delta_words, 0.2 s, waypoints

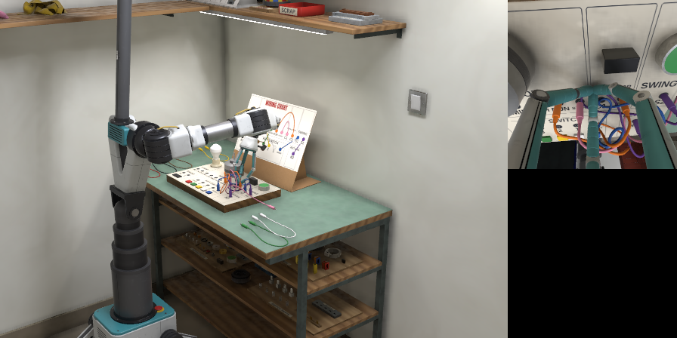R -66 1066 2790, -27 93 -26, 11 -24 -97, 0, tips 0 -4 201, 5 3 201, -4 4 202. Base. Camera 1935, 0 34 94, 100 0 0

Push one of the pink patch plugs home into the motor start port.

R right 1 down 2 near 3 tipaway 0 open 5t500512496i487492494m514491494 B500500500
